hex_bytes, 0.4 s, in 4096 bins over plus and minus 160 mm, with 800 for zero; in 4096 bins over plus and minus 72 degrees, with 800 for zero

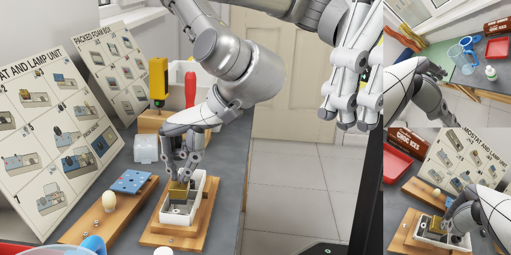R -20 342 617, -6 100 2, -91 -6 41, 0, tips 17 43 134, 17 60 136, 7 48 70, -11 45 62. L 169 103 333, 0 100 0, 82 0 57, 104, tips 9 10 133, 25 -112 135, 6 -113 135, -11 -113 131. Base. Camera 443, 0 38 93, 100 0 0

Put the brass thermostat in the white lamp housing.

7C97E58C282688884BFFF8008008008008008008008008008008008008048037FD800800800000800800800800800800800800800800800800800800800
